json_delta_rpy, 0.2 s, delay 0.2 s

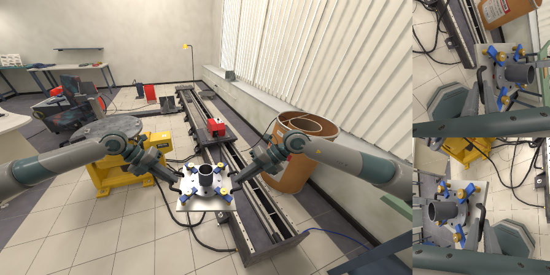R 508 -135 270, -2 64 -77, 1 -77 -64, 12. L 506 136 270, 0 -64 -77, 1 -77 64, 12. Base. Head 0 35. Camera 146 -2 748, 81 0 -58, 0 -100 0

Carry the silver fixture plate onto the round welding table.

{"right": {"grip": 0.00}, "left": {"grip": 0.00}, "base": {"forward": 35.3, "left": 35.2, "turn_left": 0.9}}
